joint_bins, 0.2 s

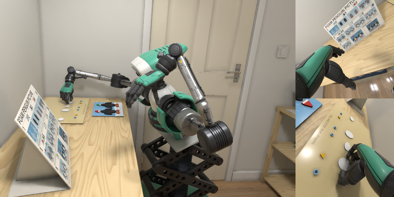R joints 105 66 -69 52 116 -94 -81, 589 -491 8, -1 1 -100, 34 94 0, 27, tips 16 18 107, 16 76 107, 6 44 74, -10 40 66, -21 39 59. L joints 158 90 -65 125 110 -115 40, 339 330 273, 1 0 -100, -100 1 -1, 96, tips 15 12 123, 21 -106 124, 4 -106 125, -13 -107 122, -28 -104 102. Torso joints 66. Base. Camera 620 1164 561, -32 -90 -29, -95 32 7

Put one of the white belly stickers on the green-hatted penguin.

127 128 128 128 128 129 127 73 128 128 128 128 128 128 128 128 128 128 128 128 128 128 128 128 128 128 128 128 128 128 255 128 128 128 128 128 128 128 128 128 128 128 128 128 128 128 128 128 128 128
